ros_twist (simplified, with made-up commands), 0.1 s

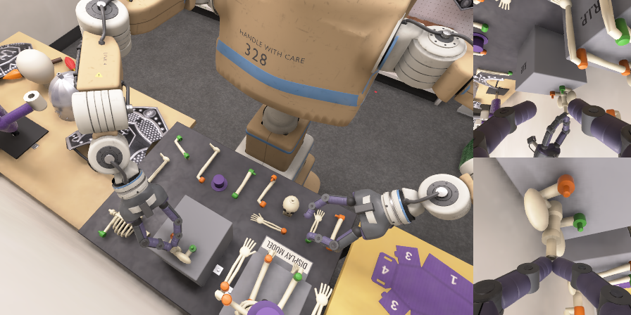R 560 -5 224, 23 54 -81, -92 40 1, 0, tips 0 -8 146, 0 7 147. L 378 236 257, 40 -66 -64, 85 52 0, 28, tips 0 22 146, 0 -22 146. Base. Camera 610 195 832, -43 -27 -86, -52 85 0

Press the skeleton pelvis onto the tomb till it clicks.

right_twist: {linear: {x: 0.002, y: -0.002, z: -0.035}, angular: {x: 0.00, y: 0.00, z: 0.00}}
right_gripper: {position: 0.000}
right_thumb: {thumb_x: 0.000, thumb_y: 0.119, thumb_z: -0.069}
right_index: {index_x: 0.000, index_y: -0.167, index_z: -0.108}
left_twist: {linear: {x: 0.000, y: 0.000, z: 0.000}, angular: {x: 0.00, y: 0.00, z: 0.00}}
left_gripper: {position: 0.028}
left_thumb: {thumb_x: 0.000, thumb_y: 0.000, thumb_z: 0.000}
left_index: {index_x: 0.000, index_y: 0.000, index_z: 0.000}
cmd_vel: {linear: {x: 0.000, y: 0.000}, angular: {z: 0.00}}
